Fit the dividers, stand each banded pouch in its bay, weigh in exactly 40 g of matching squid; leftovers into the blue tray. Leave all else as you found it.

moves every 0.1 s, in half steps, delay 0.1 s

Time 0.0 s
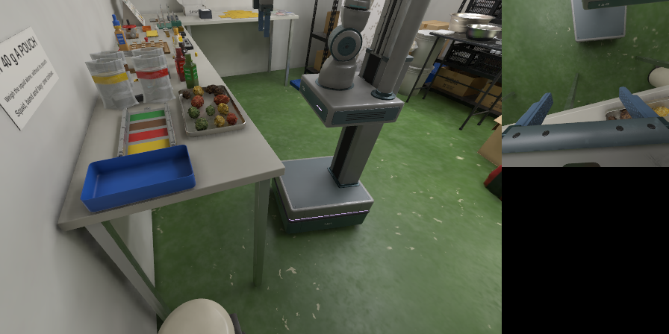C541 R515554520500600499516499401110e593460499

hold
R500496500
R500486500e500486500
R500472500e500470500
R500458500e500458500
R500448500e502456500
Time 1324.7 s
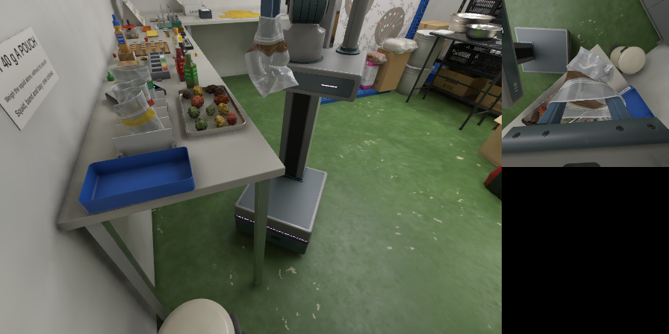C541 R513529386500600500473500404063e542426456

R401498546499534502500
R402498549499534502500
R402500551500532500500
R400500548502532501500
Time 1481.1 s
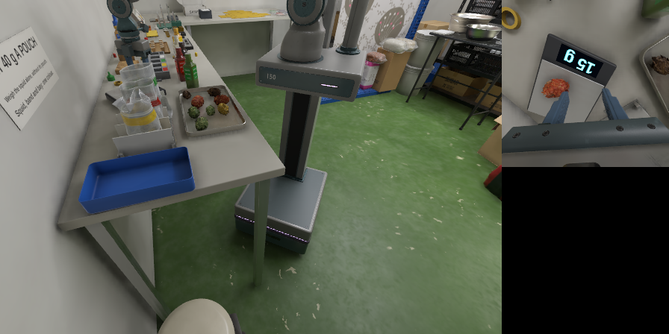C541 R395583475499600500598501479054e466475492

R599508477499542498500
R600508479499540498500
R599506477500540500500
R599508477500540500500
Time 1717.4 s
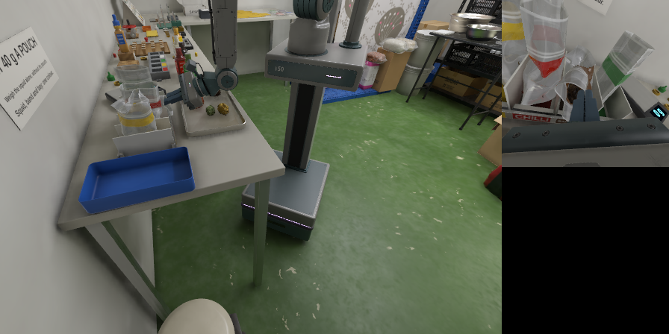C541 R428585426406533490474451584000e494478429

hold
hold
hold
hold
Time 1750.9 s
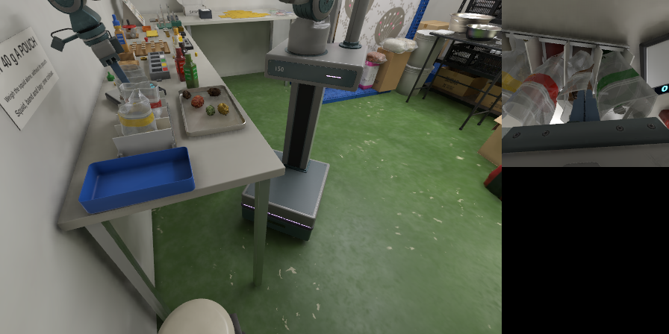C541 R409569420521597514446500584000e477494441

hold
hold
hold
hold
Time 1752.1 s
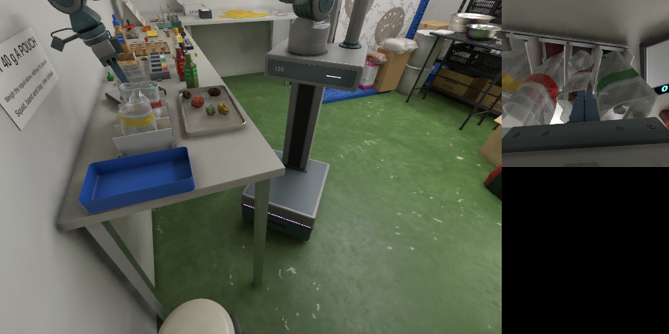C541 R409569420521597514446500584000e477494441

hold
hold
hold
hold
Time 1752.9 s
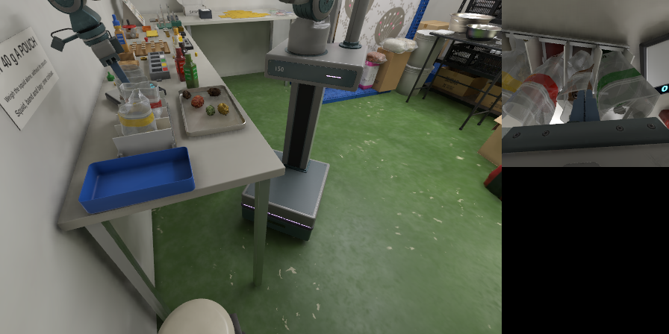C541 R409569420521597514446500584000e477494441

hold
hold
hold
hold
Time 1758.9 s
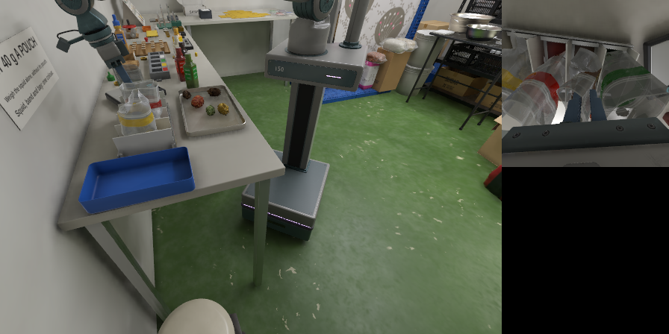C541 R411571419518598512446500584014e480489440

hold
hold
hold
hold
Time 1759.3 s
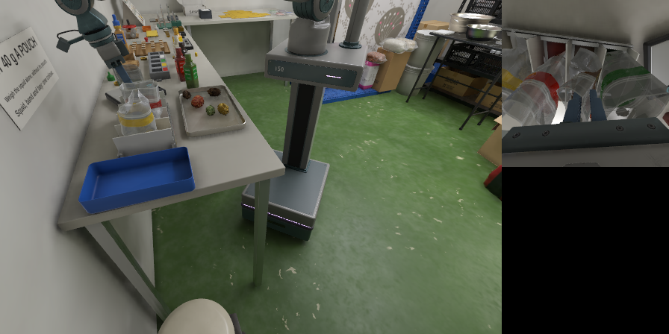C541 R411571419518598512446500584014e480489440

hold
hold
hold
hold
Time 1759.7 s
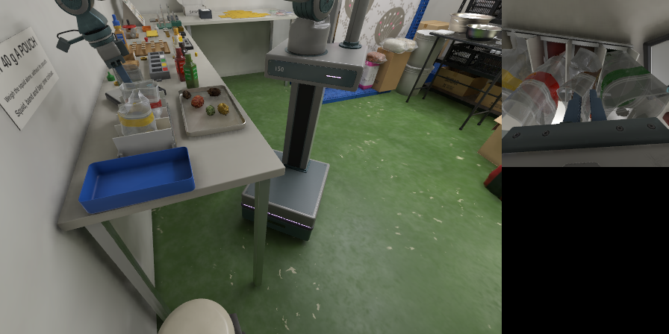C541 R411571419518598512446500584014e480489440

hold
hold
hold
hold
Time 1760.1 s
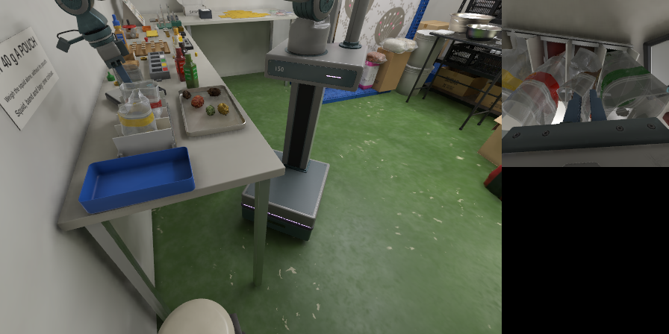C541 R411571419518598512446500584014e480489440

hold
hold
hold
hold
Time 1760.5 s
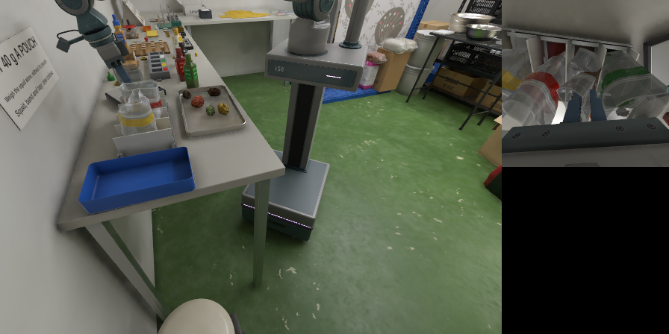C541 R411571419518598512446500584014e480489440

hold
hold
hold
hold
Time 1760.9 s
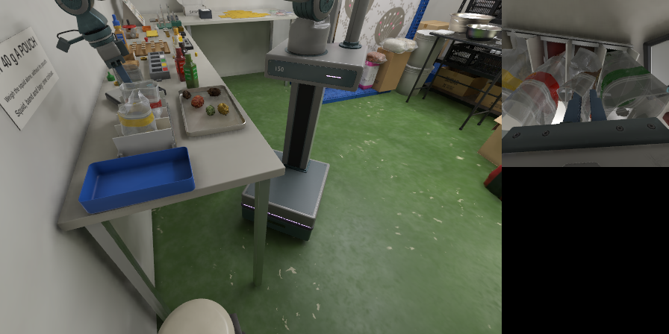C541 R411571419518598512446500584014e480489440

hold
hold
hold
hold
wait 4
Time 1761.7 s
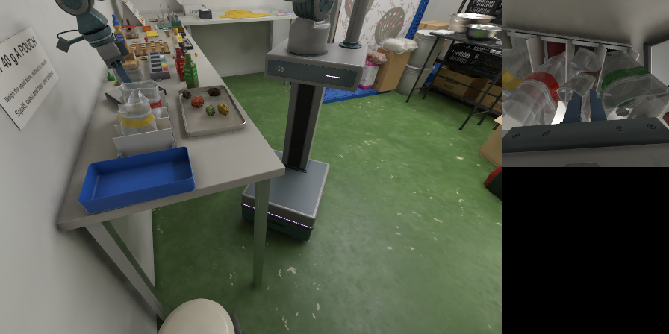C541 R411571419518598512446500584014e480489440

hold
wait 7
R505500502497500503500
R510500502496500506500
R514498503496500506500
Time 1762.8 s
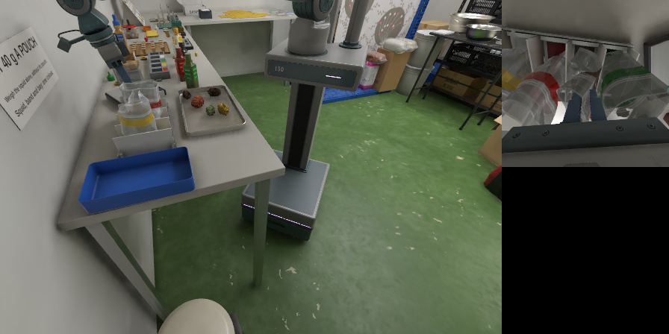C541 R411571420517598511446500584014e480488440

R512498503496500506500
R510500502494500507500
R511498504494500507500
R510500502498500505500
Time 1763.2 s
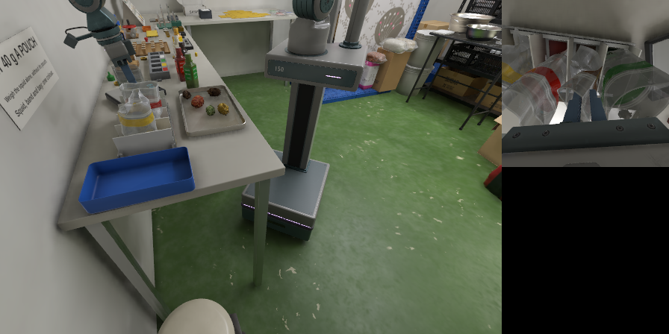C541 R414571420513599508446500584014e484481440

hold
hold
hold
hold
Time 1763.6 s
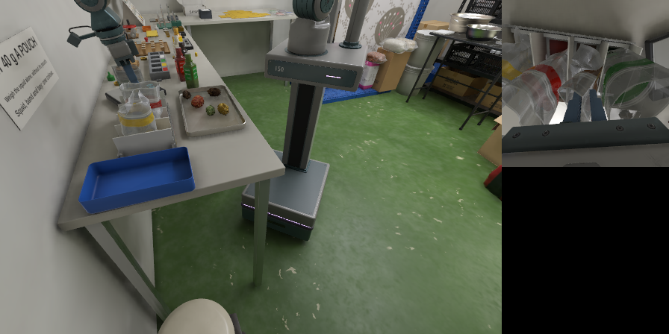C541 R415571421511599507446500584014e486478439

hold
hold
hold
hold
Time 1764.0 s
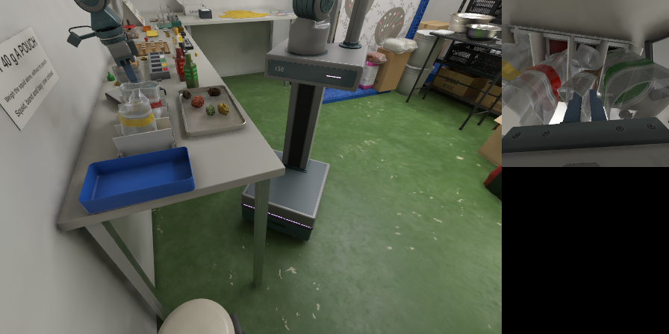C541 R415571421511599507447500584014e486478439

hold
hold
hold
hold
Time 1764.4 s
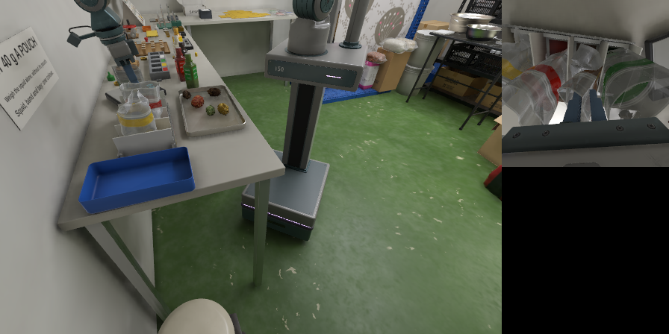C541 R415571421511599507447500584014e486478439

hold
hold
hold
hold
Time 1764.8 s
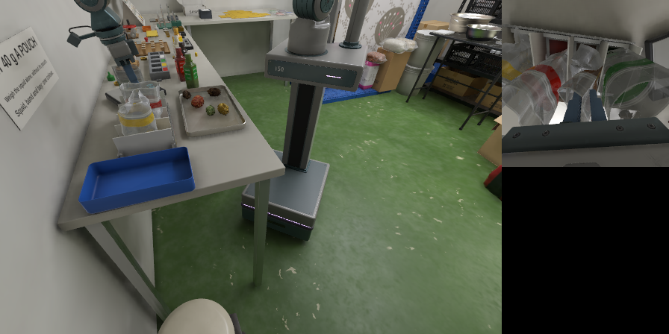C541 R415571421511599507447500584014e486478439

hold
hold
hold
hold
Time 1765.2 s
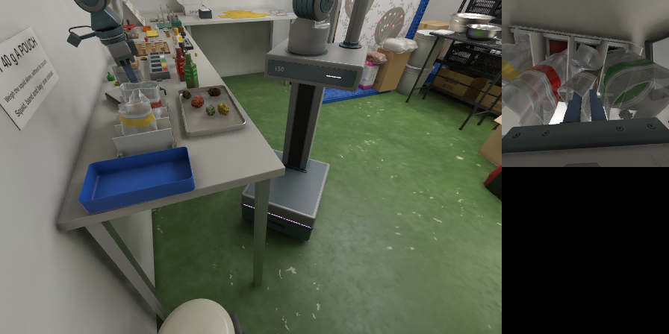C541 R415571421511599507447500584014e486478439

hold
hold
hold
hold
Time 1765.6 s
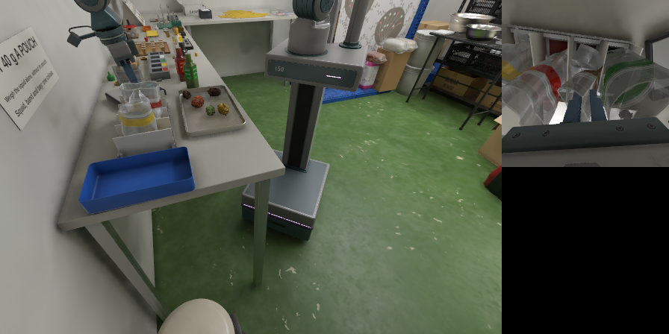C541 R415571421511599507447500584014e486478439

hold
hold
hold
hold
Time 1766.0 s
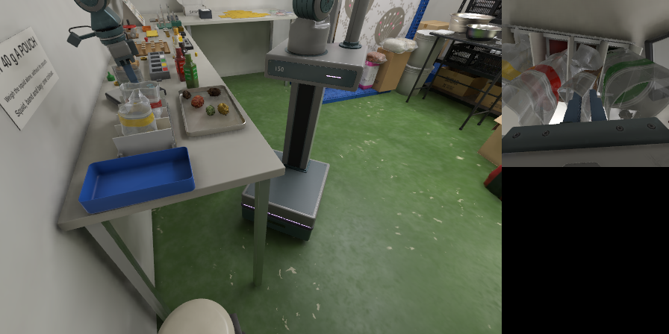C541 R415571421511599507447500584014e486478439

hold
hold
hold
hold
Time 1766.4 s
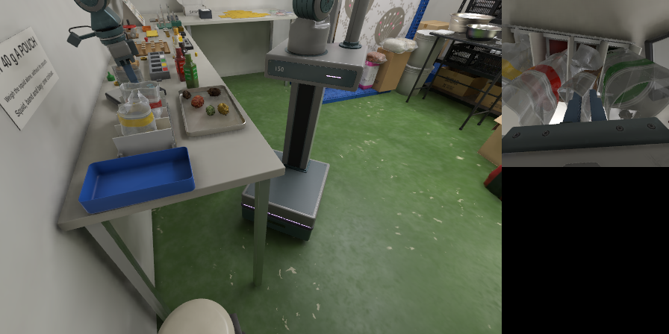C541 R415571421511599507447500584014e486478439

hold
hold
hold
hold
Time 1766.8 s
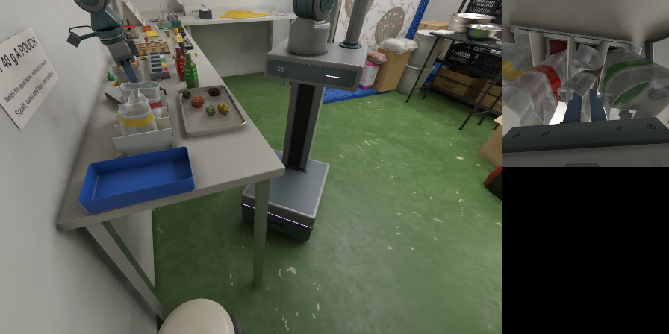C541 R415571421511599507447500584014e486478439

hold
hold
hold
hold
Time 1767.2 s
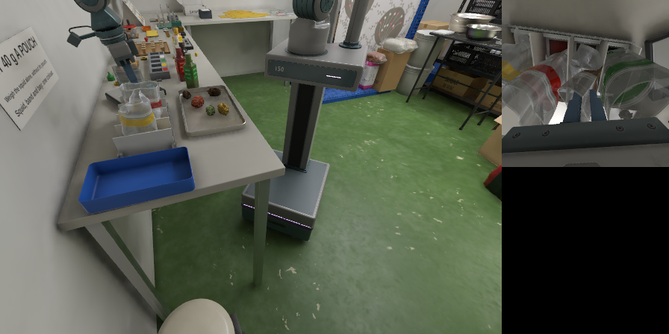C541 R415571421511599507447500584014e486478439

hold
hold
hold
hold
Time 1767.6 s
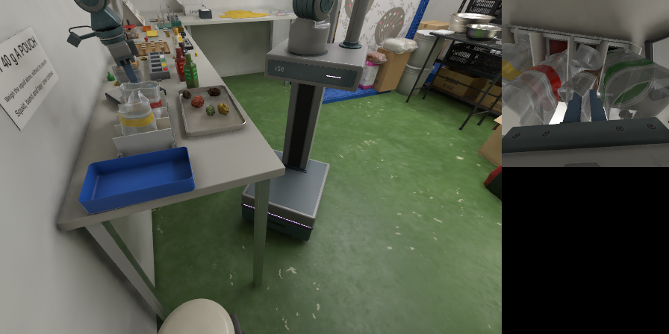C541 R415571421511599507447500584014e486478439

hold
hold
hold
hold
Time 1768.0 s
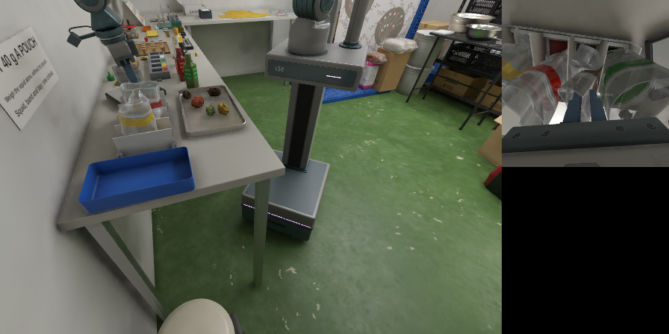C541 R415571421511599507447500584014e486478439

hold
hold
hold
hold
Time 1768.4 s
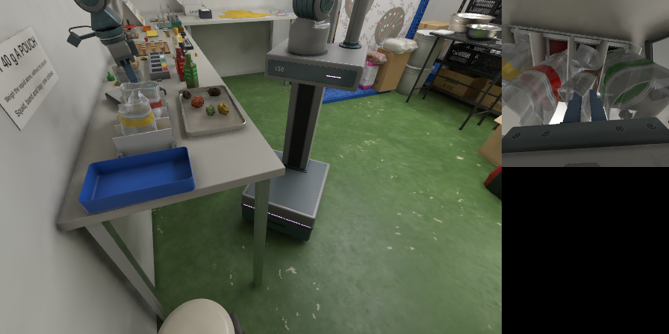C541 R415571421511599507447500584014e486478439

hold
hold
hold
hold
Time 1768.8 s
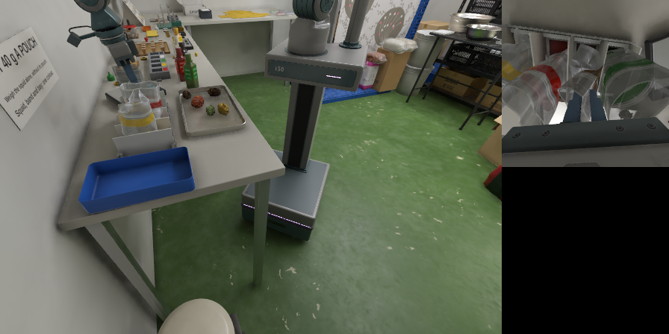C541 R415571421511599507447500584014e486478439

hold
hold
hold
hold
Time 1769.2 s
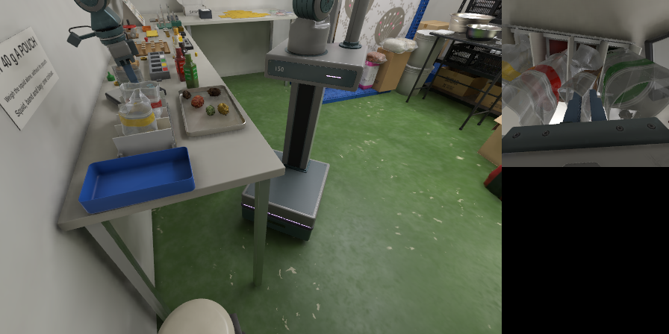C541 R415571421511599507447500584014e486478439

hold
hold
hold
hold
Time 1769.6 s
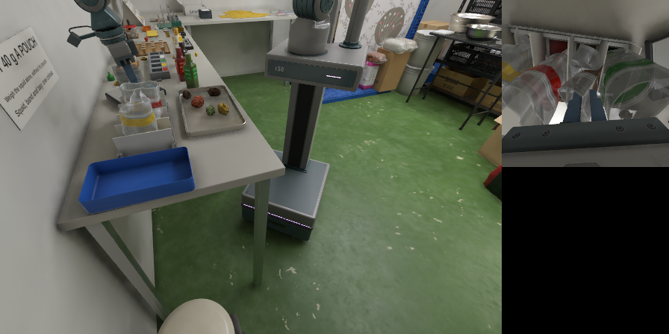C541 R415571421511599507447500584014e486478439

hold
hold
hold
hold
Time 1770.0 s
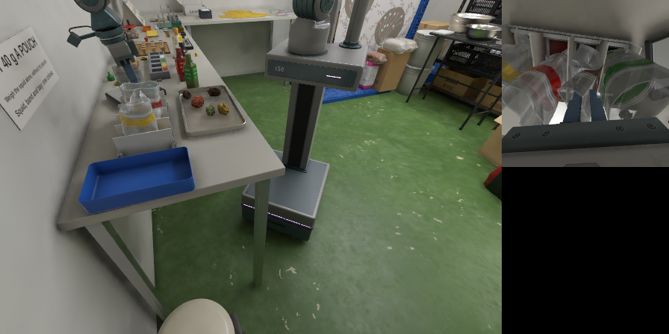C541 R415571421511599507447500584014e486478439

hold
hold
hold
hold
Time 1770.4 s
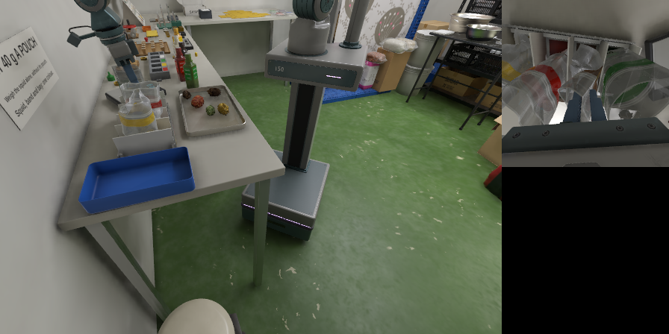C541 R415571421511599507447500584014e486478439

hold
hold
hold
hold
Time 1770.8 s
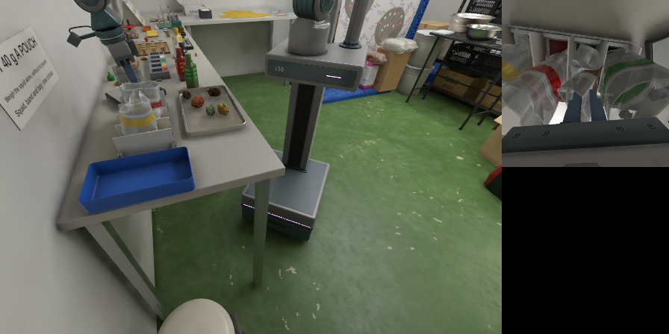C541 R415571421511599507447500584014e486478439

hold
hold
hold
hold
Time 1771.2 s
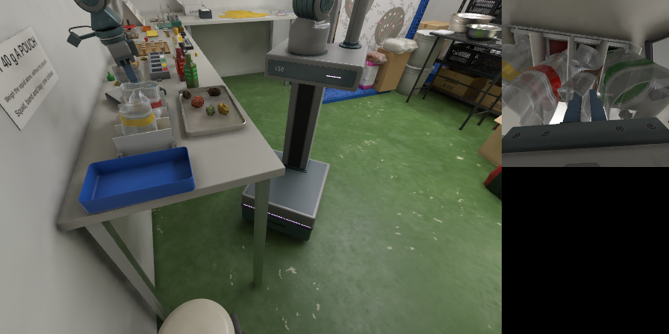C541 R415571421511599507447500584014e486478439

hold
R492500497
R484500494
R481502491
R481504491
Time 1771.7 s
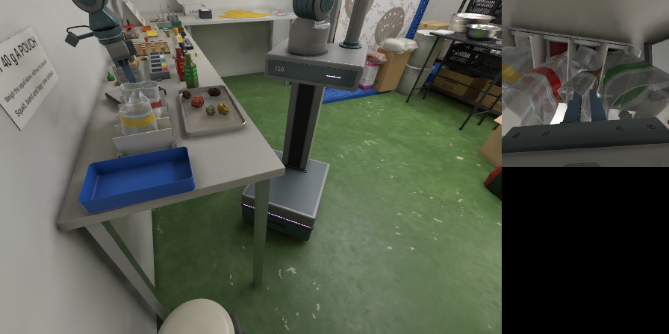C541 R413571420511599507446500584014e485480439

R481504491
R482504493
R482502493498500501497
R483504492498500501496
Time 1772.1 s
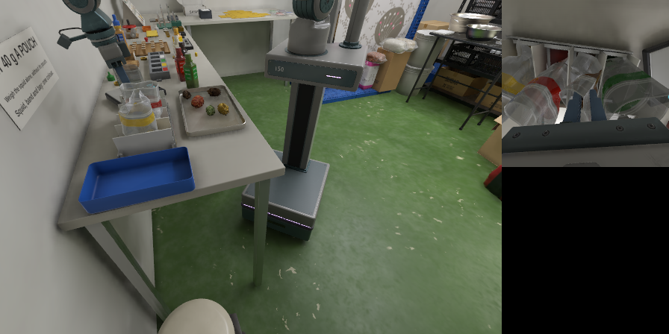C541 R410571418511599508446500584014e482485440

R483504492499500503500
R483506492499500503504
R483506492497500503500
R483506492497500503500
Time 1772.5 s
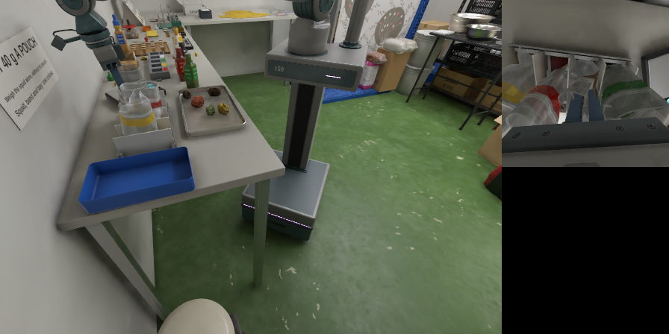C541 R406572416510599507446500584009e480489440

hold
hold
hold
hold
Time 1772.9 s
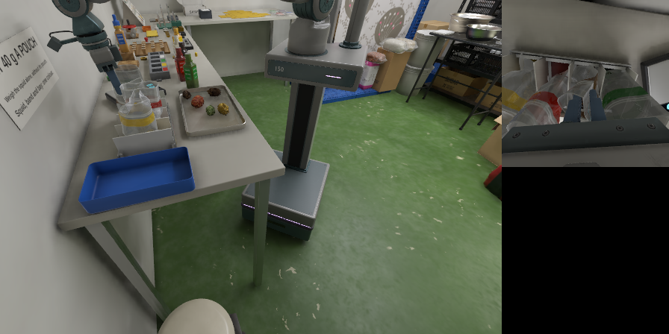C541 R404573415508599505446500584013e479491440

hold
hold
R500500500
hold
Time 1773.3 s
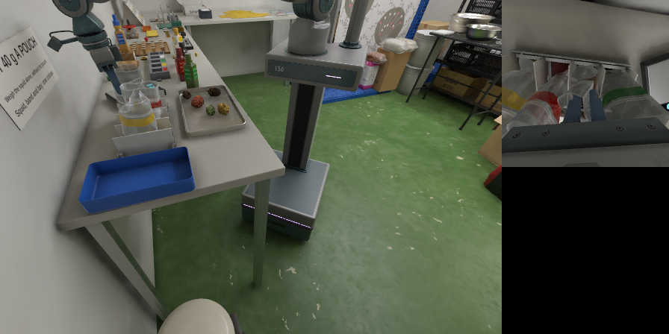C541 R404573415508600505446500584013e479491440

hold
R505498502
R512498503
R518496505
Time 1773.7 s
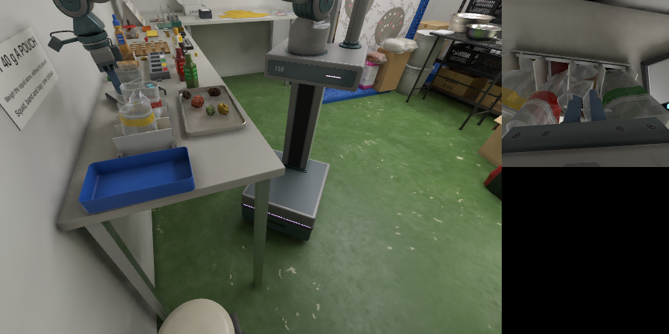C541 R404573416508599505446500584013e479491440

R518498505
hold
R504500500
hold
